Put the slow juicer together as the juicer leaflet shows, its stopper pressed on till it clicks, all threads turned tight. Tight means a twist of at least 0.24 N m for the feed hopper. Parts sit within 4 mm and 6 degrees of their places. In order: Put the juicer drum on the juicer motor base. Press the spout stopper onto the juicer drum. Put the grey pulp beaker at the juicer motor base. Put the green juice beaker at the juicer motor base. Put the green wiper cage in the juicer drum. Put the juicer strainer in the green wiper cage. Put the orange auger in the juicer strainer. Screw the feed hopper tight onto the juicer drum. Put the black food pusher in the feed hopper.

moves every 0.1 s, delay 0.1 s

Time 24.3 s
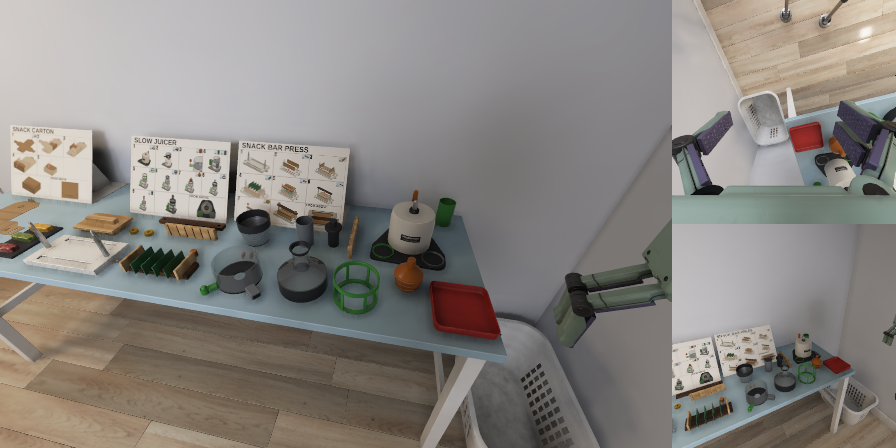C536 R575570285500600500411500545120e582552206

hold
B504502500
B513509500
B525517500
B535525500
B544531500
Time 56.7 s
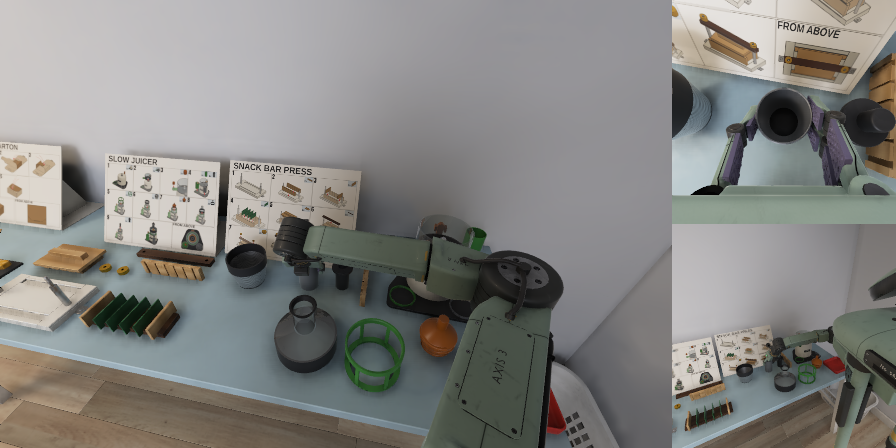C536 R482638388501582558600500498056e563582315

R500490500
R500476500
R500462500
R501455499
R506450497
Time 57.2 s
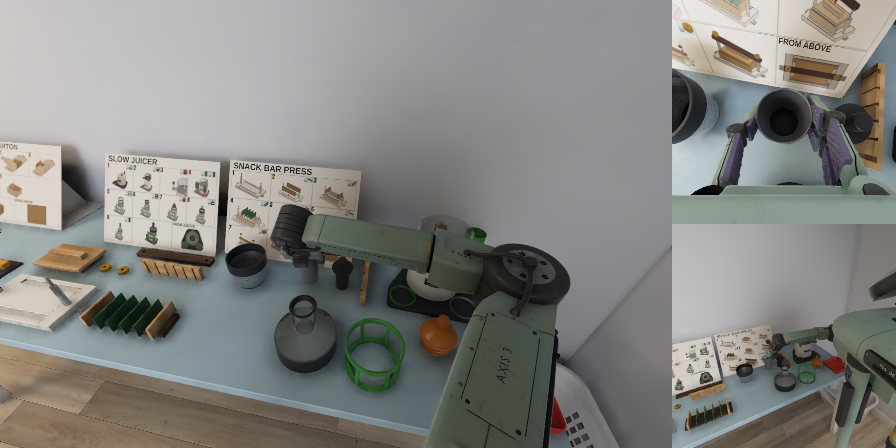C536 R482629388501582557600500498056e563578314

R513450493
R523458486
R532468480
R541478476
R544487474
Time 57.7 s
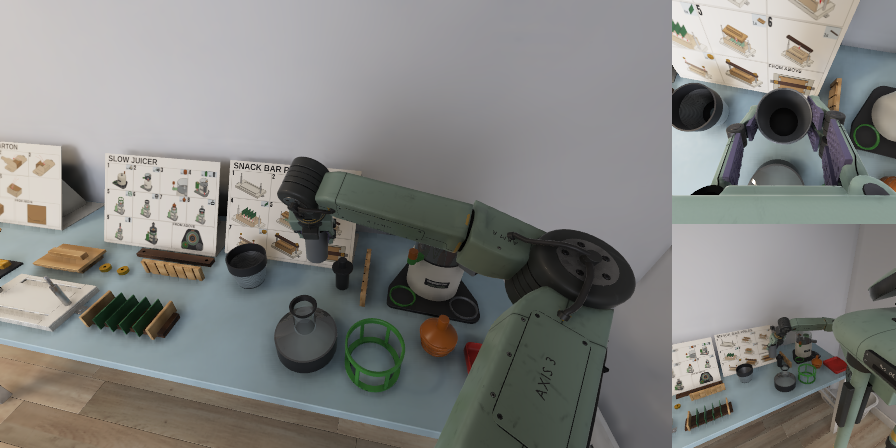C536 R491605382501582558600500498056e570567305

R547491472
R546493473
R547493475
R549493477
R550493480
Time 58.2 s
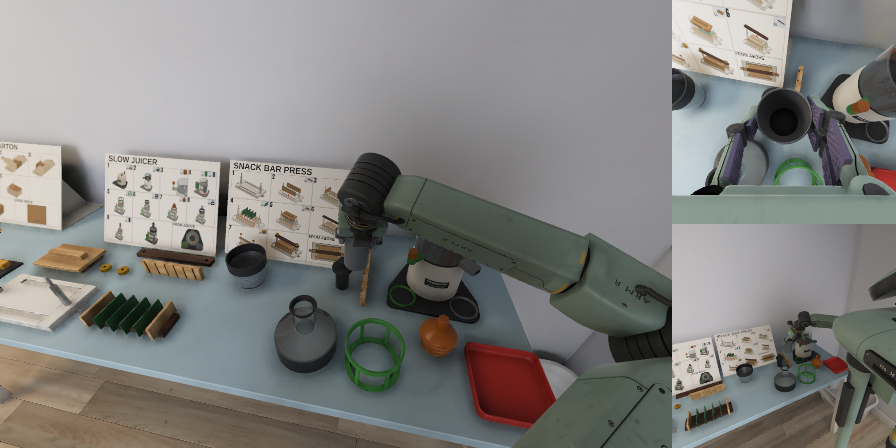C536 R516599367501582558600500498056e588569282

R551493483
R551492486
R551492488
R552492490
R552493493
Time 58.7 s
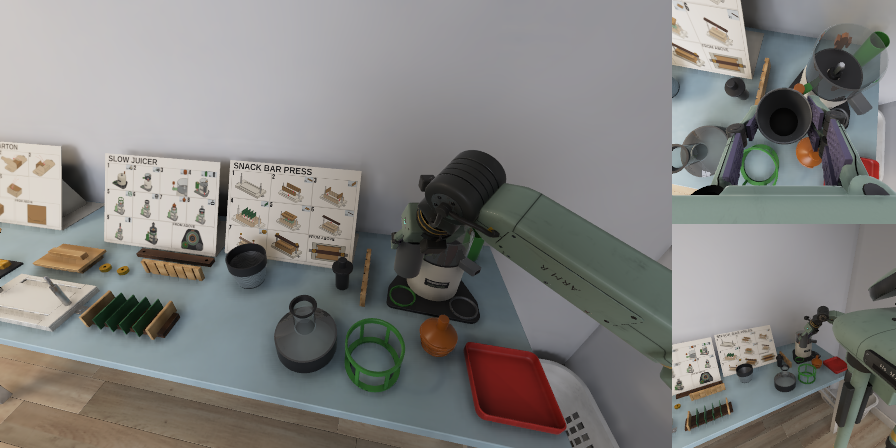C536 R543595358501582558600500498056e597575257

R554492496e504513475
R553492498e502511483
R555494499
R552498499
R548512498
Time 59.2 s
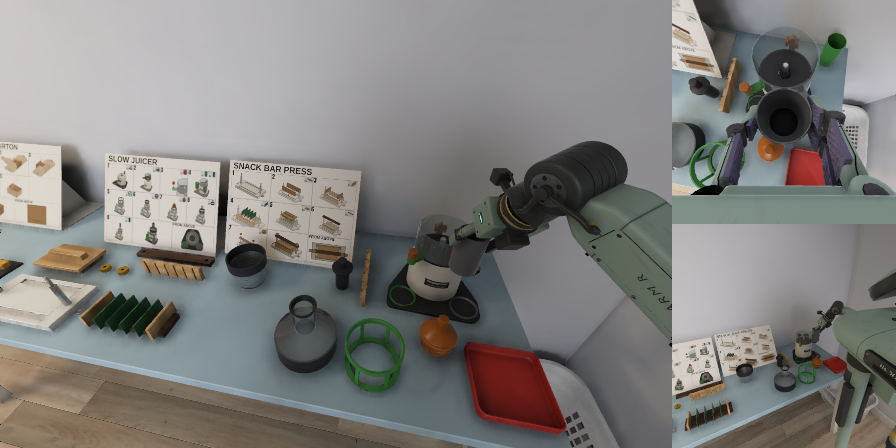C536 R572591356501582557600500498056e598582245

R539527499
R525541500
R512549500
R503550500
R500548499
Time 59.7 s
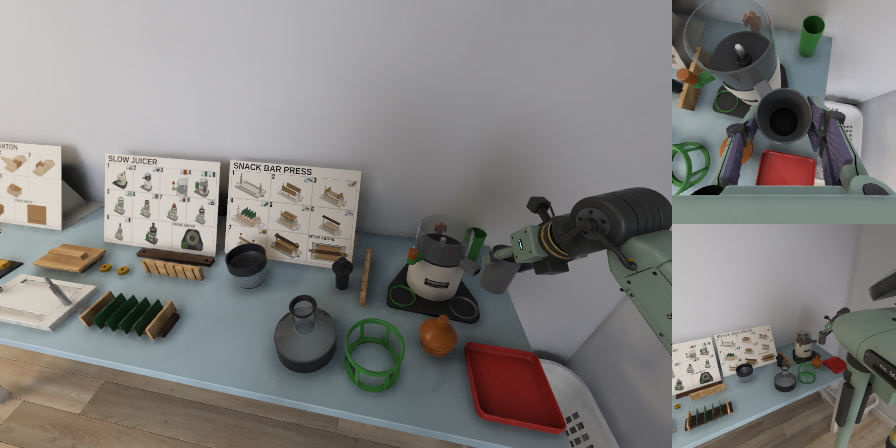C536 R589607355501582557600500498056e598593238

R499543499
R500535500
R500526500
R500518500
R500509500
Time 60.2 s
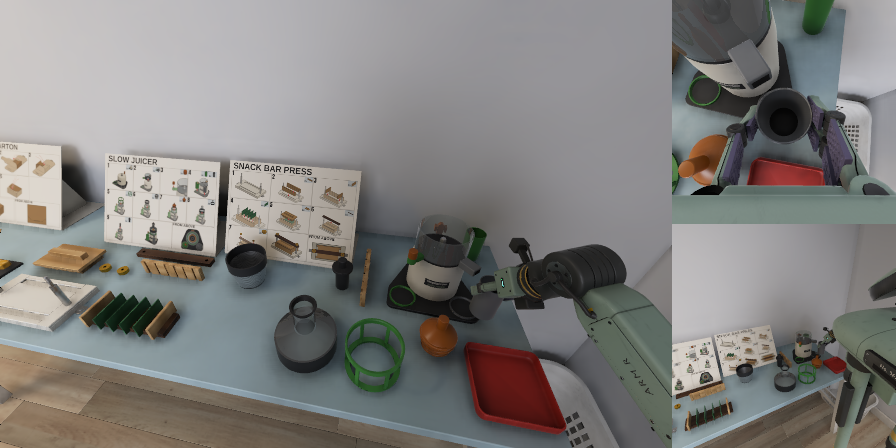C536 R589628355501582558600500498056e597605234

hold
hold
hold
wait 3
R495502508
R490504516
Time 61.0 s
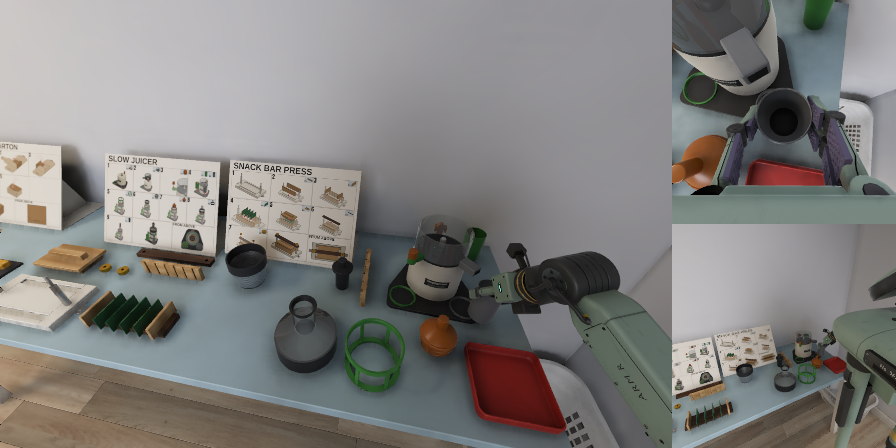C536 R589630356501582558600500498056e596607234

R488506518
R489506516500500499500
R492506512
R495506508
R498506504
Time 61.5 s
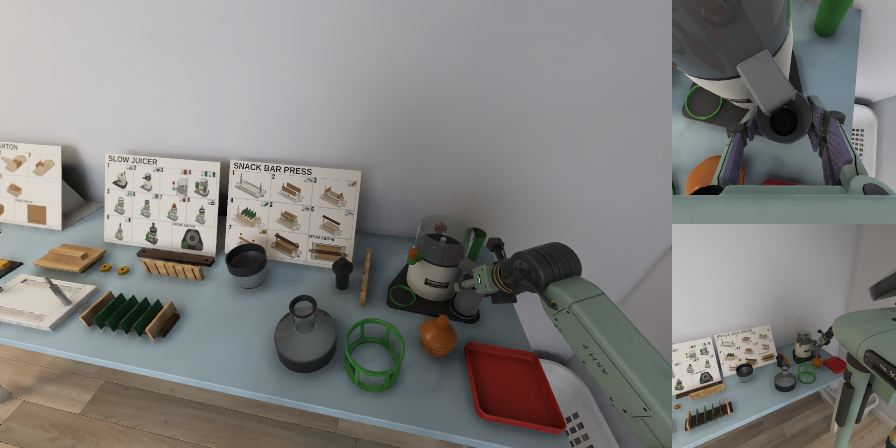C536 R584634364502582557600499498056e597607242

R499506501
Re499505499
hold
hold
R500502500499500500515
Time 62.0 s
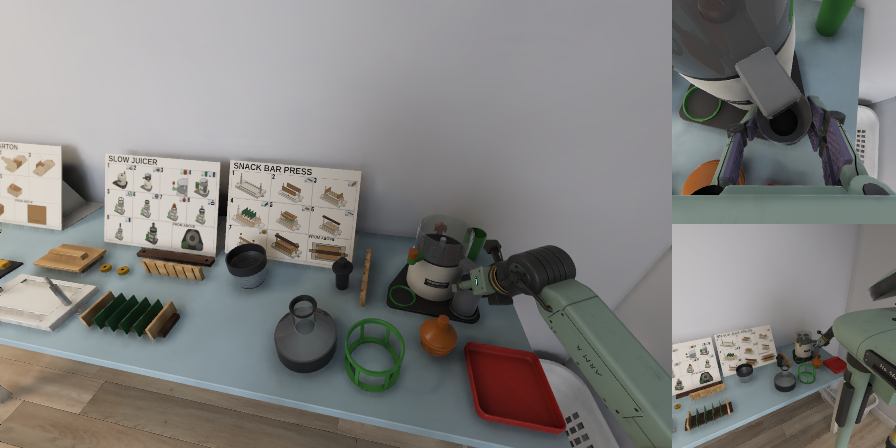C536 R584635364502582558600499498056e596608243

hold
R500501500
hold
hold
hold
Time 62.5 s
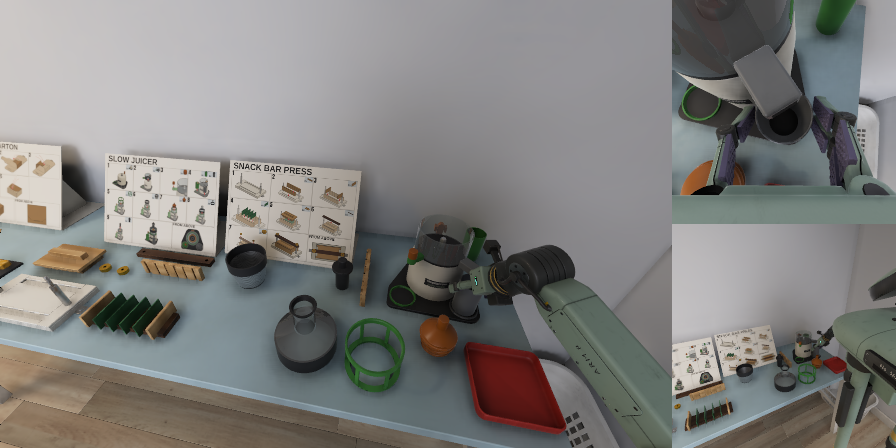C536 R584636364502582557600499498071e596608243

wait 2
R500489494
R500477488
R500466484501501500500
R502460485501502500511
R508458496500504500500
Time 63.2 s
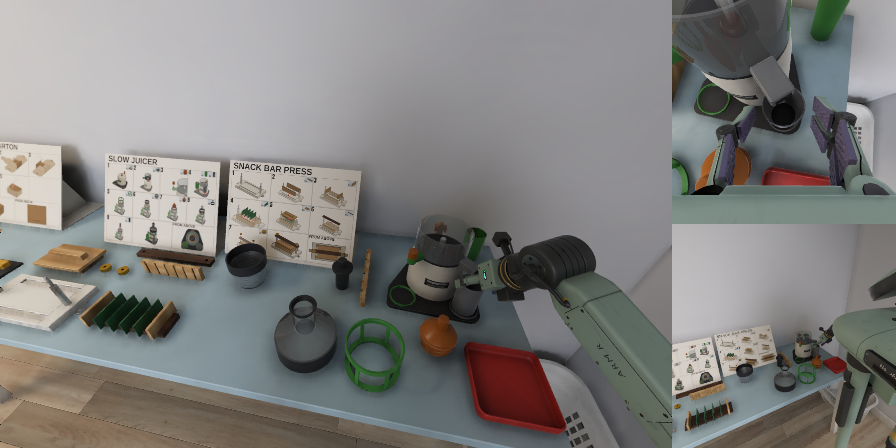C536 R584625359502582558600499497071e597604240

R516463510500505501500
R527478525501506501500
R536492535501507500500
R537501539501507499500
R535504542501507499500
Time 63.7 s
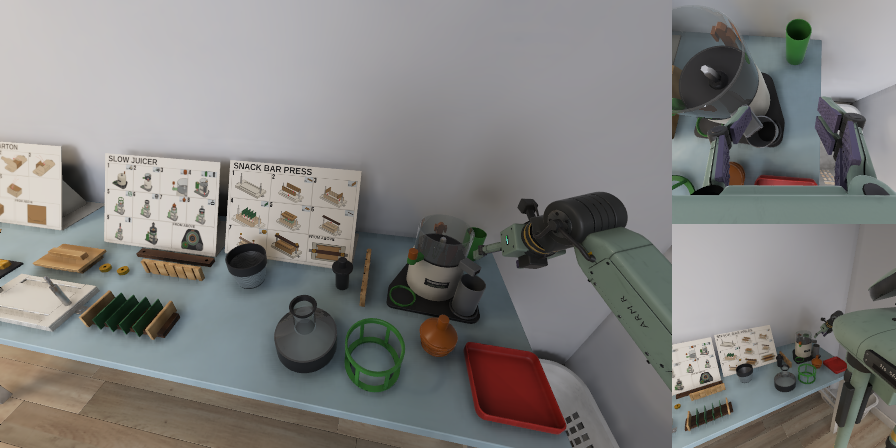C536 R597612370508581558599500486082e598594248

R529506545502507499500
R523506549502507499500
R515505552502507499500
R508505554502507499500
R502507552502507499500
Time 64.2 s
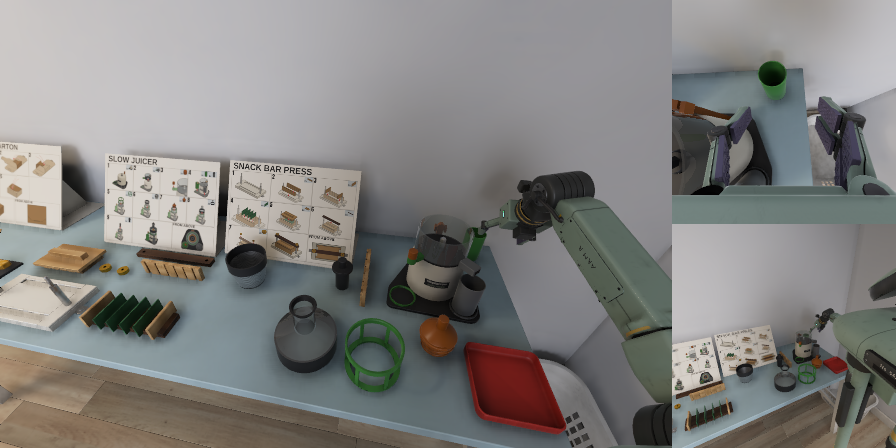C536 R609614395515580558597501475082e594590270

R499508551502507499500
R498510543501506498500
R499512533501505498500
R500515519
R500515509
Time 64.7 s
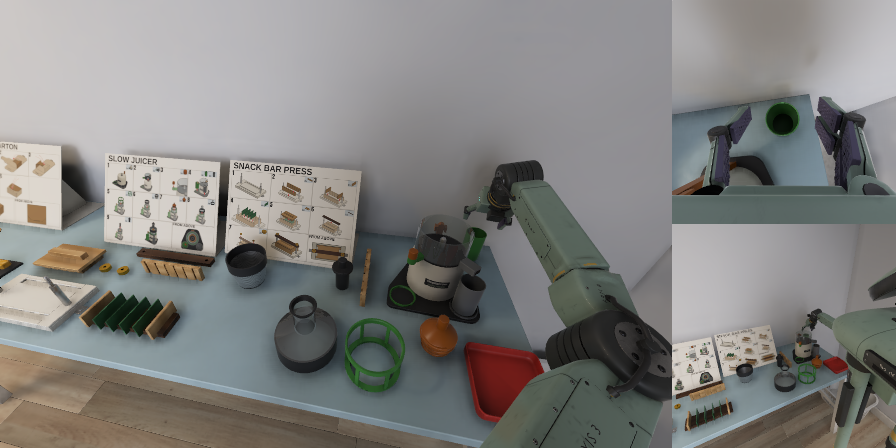C536 R609619417521579557594500465082e583588293

R500510502501501499500
hold
R500501500
hold
hold
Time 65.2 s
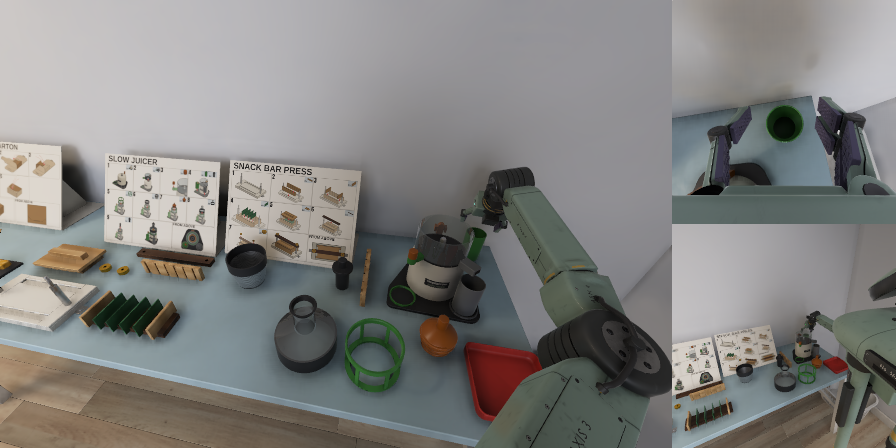C536 R609623418522579558593500464082e582590295

hold
R500510499500500500489
R500521498
R501528498
R500527499
R499522499
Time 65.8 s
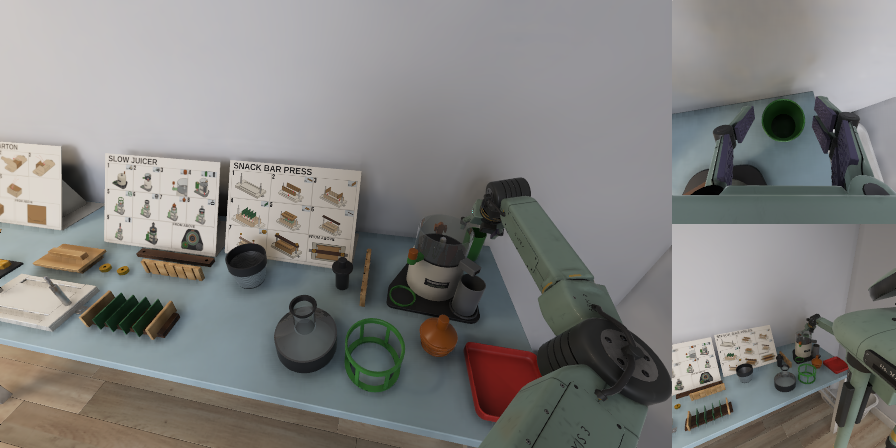C536 R609630418522579557593500464071e583594294

R500516500500500500460
R501510500500500500460
R500505500500500500460
R499502500500500500460
R500501500500500501490
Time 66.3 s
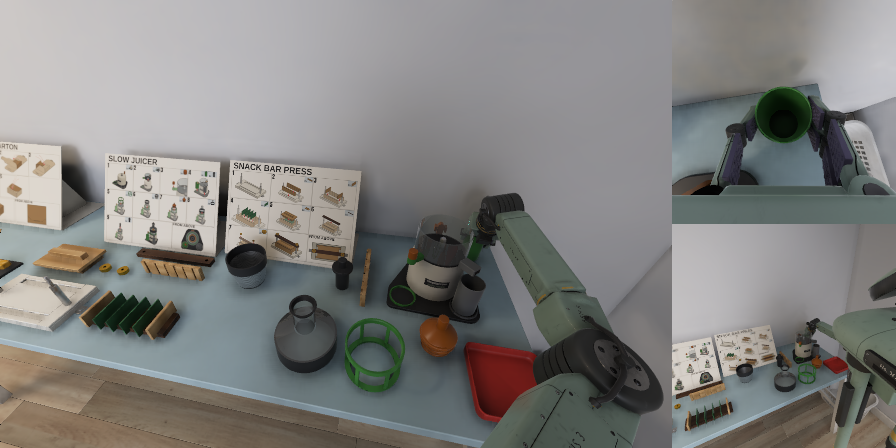C536 R609638418522579558593500464056e583597293

R500501500500500501490
R500501500500500500490
hold
hold
hold
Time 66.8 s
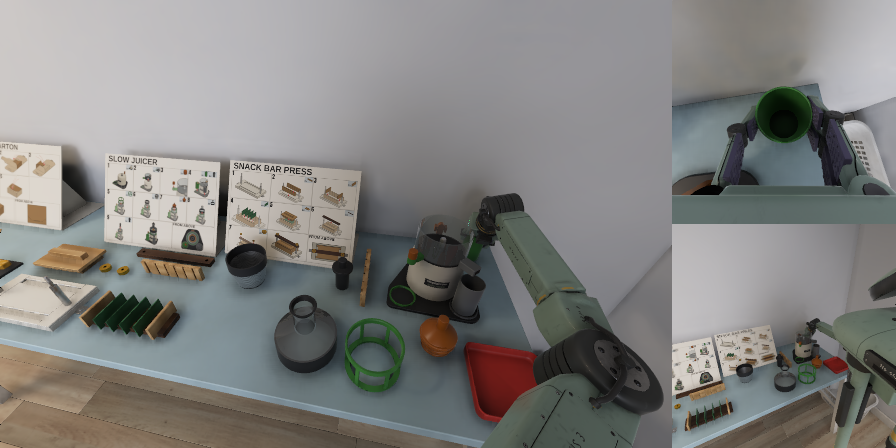C536 R609638418522579558593500464055e583598293

R500488500
R500474500
R500458500e499483504
R500451500500501500500
R500447500500502500500
R500443500500503500500
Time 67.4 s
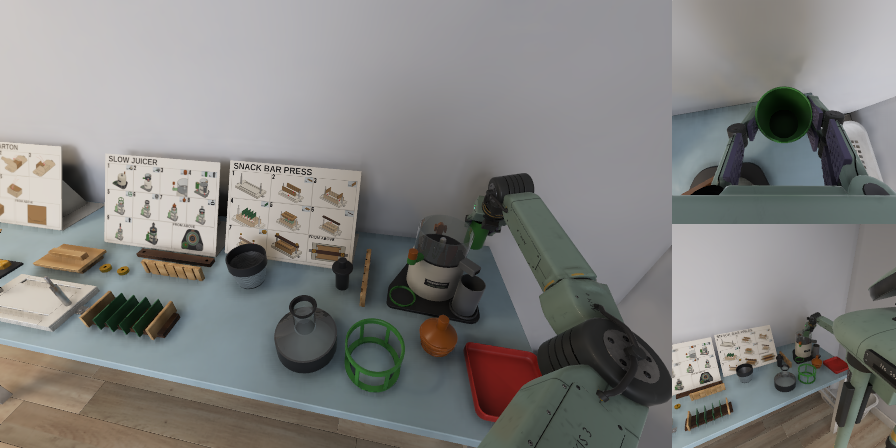C536 R609623417522579557593500464055e583591294

R500443499500504500500
R497443499500504500500
R490448494500503499500
R482451488500503500500
R471463480500503500500
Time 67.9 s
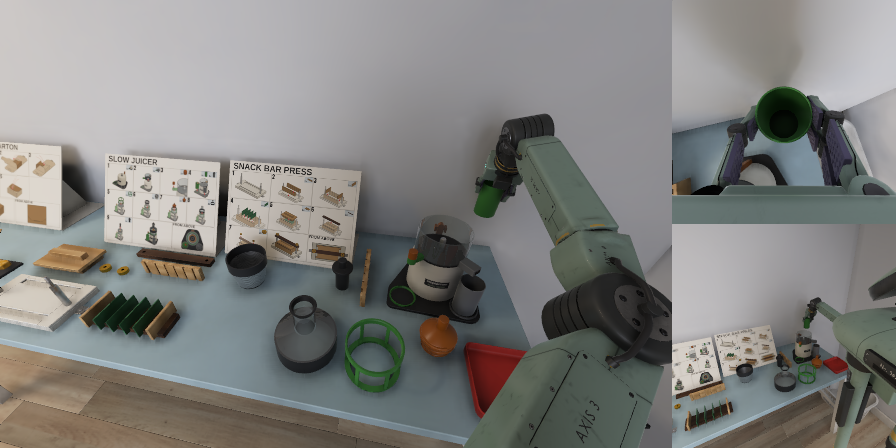C536 R607593416526579556591500458055e579574297

R461475473499503500500
R456487470499503500500
R455492469499503501500
R454494469499503501500
R454495469499503501500e505496489
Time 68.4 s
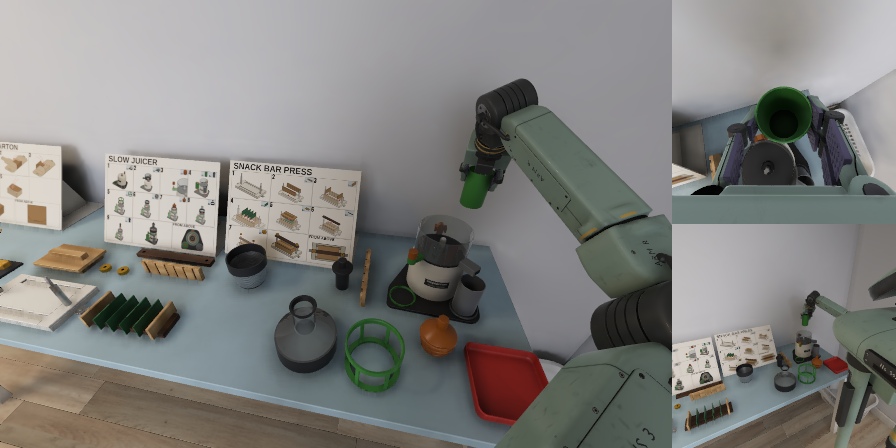C536 R587580402530578555588500453055e584567287

R453495469499503500500
R453495469499503500500
R452494468499504501500
R454495468499504501500
R453496469499503501500
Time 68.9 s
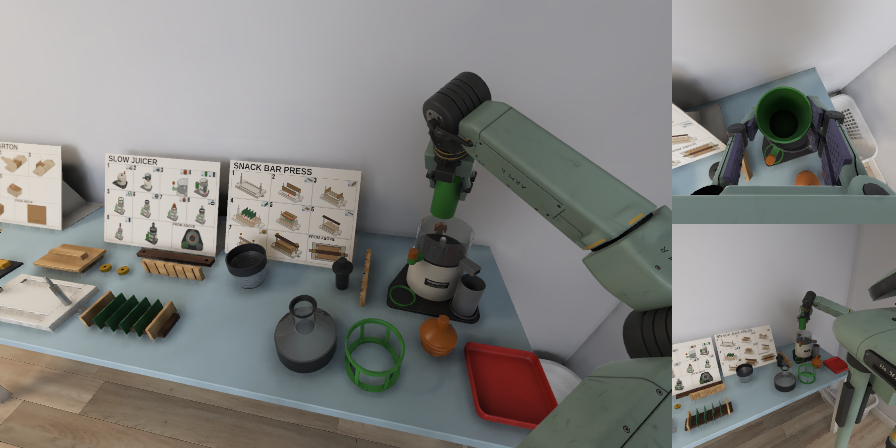C536 R562576386533578553585500447055e586563282

R453501469499503501500
R457515472500503500500
R465531477500503500500e498499503
R479546486499503501500e500501500
R491554494499503501500
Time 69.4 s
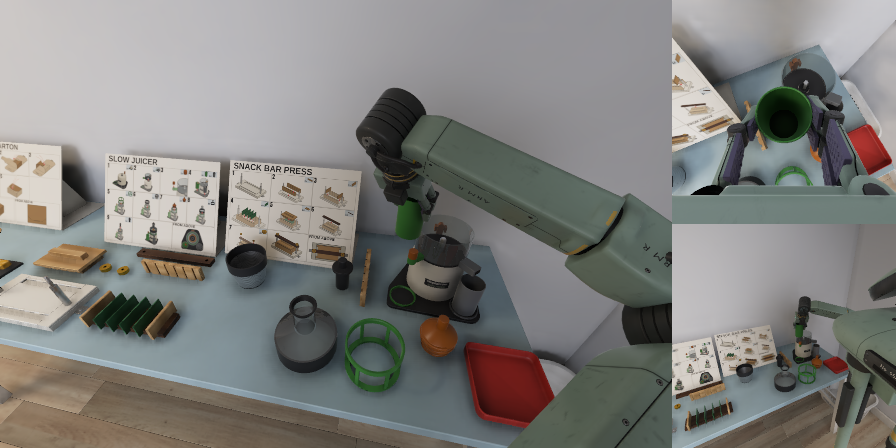C536 R539581370536578551582500442055e584559283

R497558498499503501500
R499557499499503501500
R499555499500503500500
R499552499500503500500
R499546500500503500500
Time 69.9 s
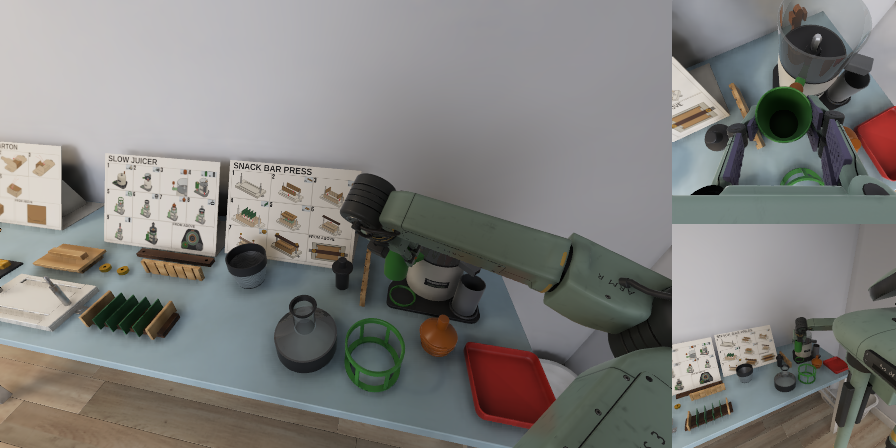C536 R537611369539579548578500437055e585567286

R500538500500502500500
R500528499
R500520499
R500510500
hold
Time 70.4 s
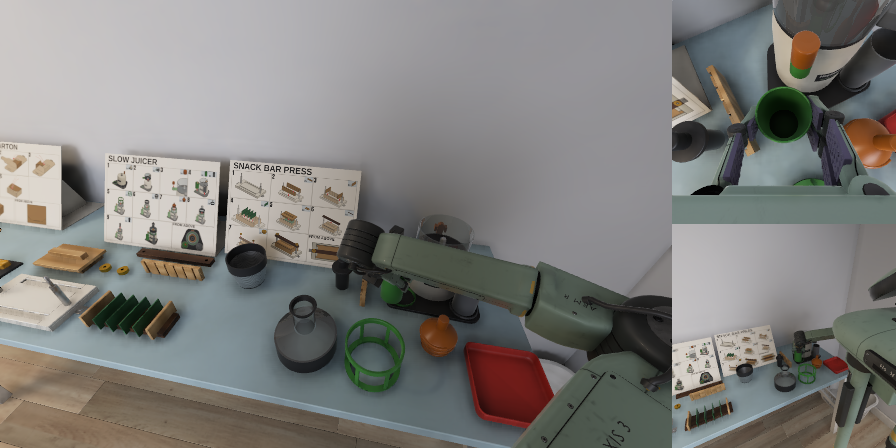C536 R537630369541579547576500435055e586576288

hold
hold
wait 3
R508502505
R517504509
R519506510
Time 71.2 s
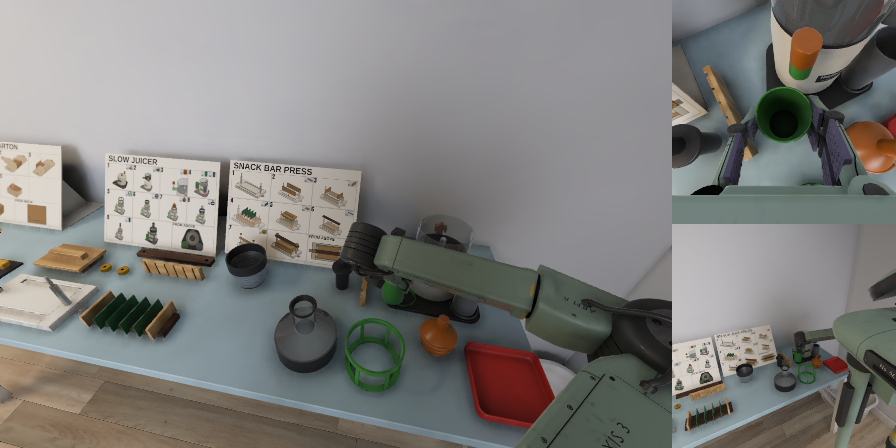C536 R539631370541579547576499435055e586576288

R517506509500500501500
R512506507
R508506505
R504506502
R501506501
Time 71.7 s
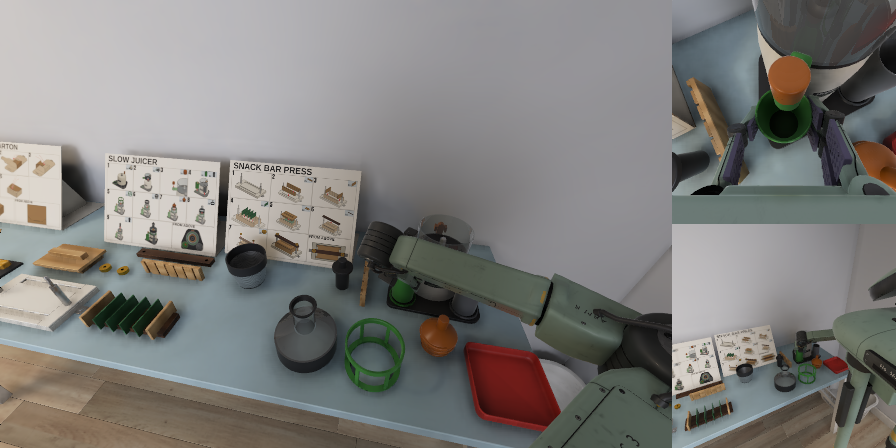C536 R546634374540579546576500435055e588579285

hold
hold
hold
R500501500499500500516
hold
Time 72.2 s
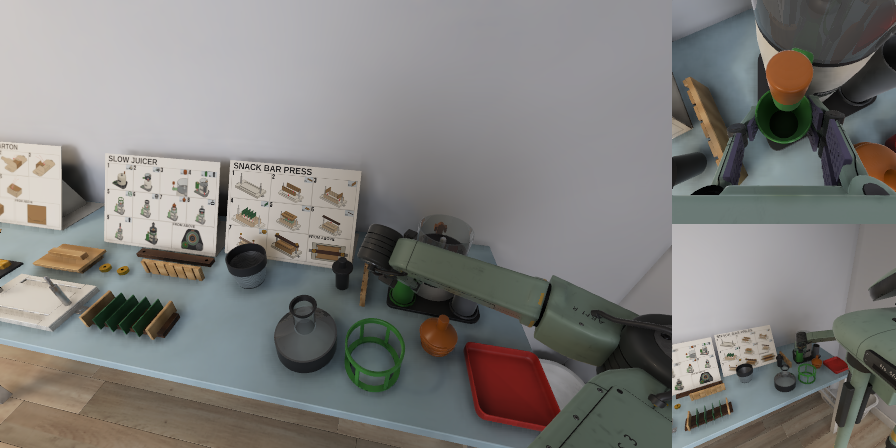C536 R546635374540579546576500435055e588579285

hold
hold
hold
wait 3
R496489495
R492477490500500500460
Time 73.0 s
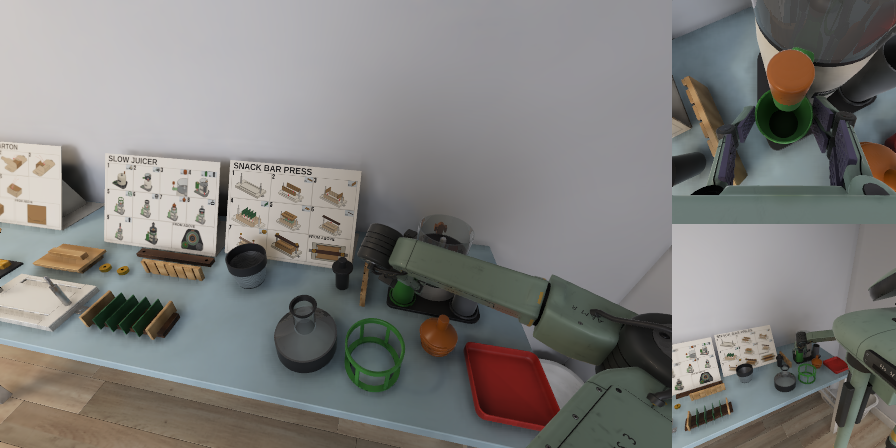C536 R546636374540579546576499435071e588579285

R489464487500500501460
R486459485499500501460
R478466478497500502462
R468480470496501503500
R462491465496501503500e491481508
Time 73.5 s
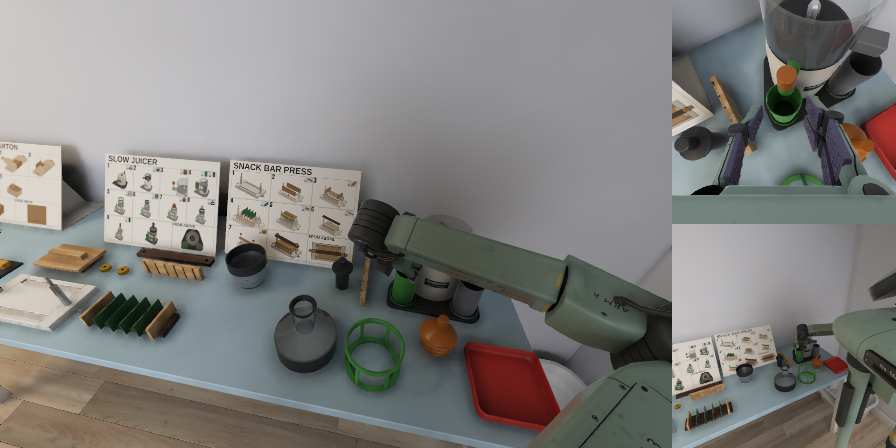C536 R539619366538581545576500435050e587571284

R460499462496500503500e489476508
R460503462496500503500e488483512
R462506464496500504500e487493516
R466510469496500503500e488499518
R473512475497500503500
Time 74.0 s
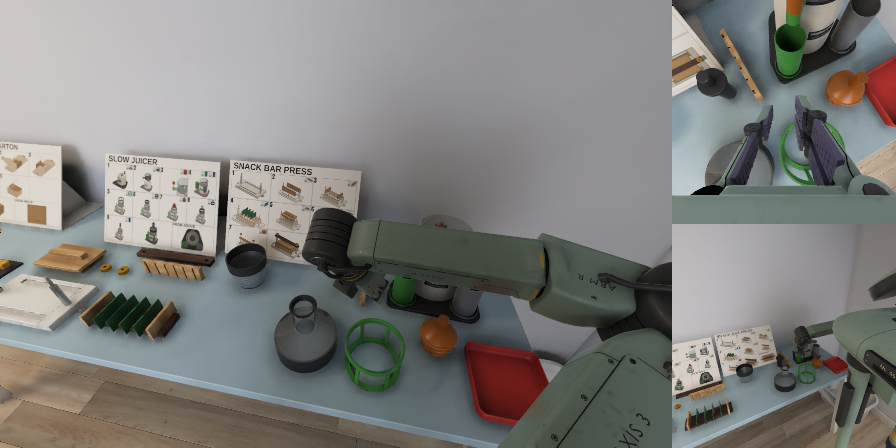C536 R518618347534585540576500435028e582563289

R483514485497500502500
R493515493
R498510498
hold
hold
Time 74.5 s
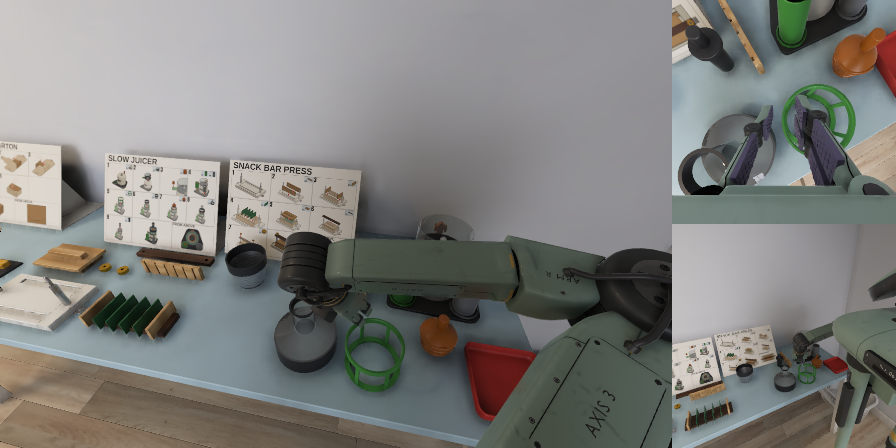C536 R510624340532587537576500435028e578564295

hold
hold
R499508500500500500493
R499517500
R499521500
R500519500
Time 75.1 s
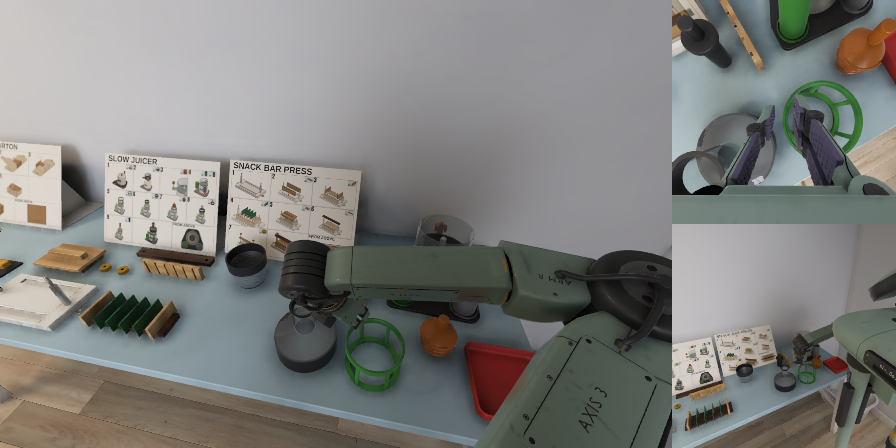C536 R510629340532588536576500435021e578566296

R500516499
R500512499500500500479
R500507500
R500504500
hold
